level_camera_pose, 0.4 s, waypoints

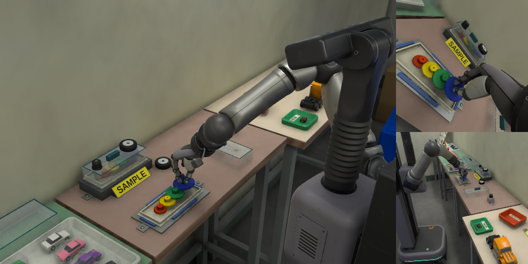R -30 657 920, 0 100 0, -81 0 59, 3, tips 12 31 104, 20 44 106, 5 49 105, -8 36 46. Base. Camera 712, 1 49 87, 100 -1 0
R493664480500600500419500559003t500500500i500500500m500500500r500500500 B500500500

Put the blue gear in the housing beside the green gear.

R493665480500600500419500559000t500510497i499498499m500493497
